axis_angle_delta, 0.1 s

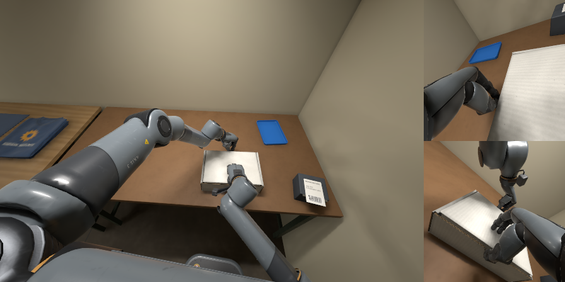R 466 -25 105, 14 1 -99, 98 11 14, 50, tips 17 14 123, 27 79 124, 6 81 124, -16 80 121. L 663 -15 69, -10 -9 -99, -73 69 1, 0, tips 15 -38 123, 24 -48 124, 6 -44 69, -13 -41 62. Base. Head 9 49. Camera 127 12 746, 65 10 -75, 15 -99 0

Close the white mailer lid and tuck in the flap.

right position: 0.0 0.0 -0.4; rotation: 0.42 0.84 -0.34 0.1; gripper: 4.9; thumb: 0.0 0.0 0.0; index: 0.0 0.0 0.0; middle: 0.0 -0.1 0.0; ring: 0.0 -0.1 0.0
left position: 0.0 0.0 0.0; thumb: 0.0 -0.3 -0.1; index: 0.0 -0.1 0.0; middle: 0.0 0.0 0.0; ring: 0.0 0.0 0.0
base: 0.0 0.0 0.0
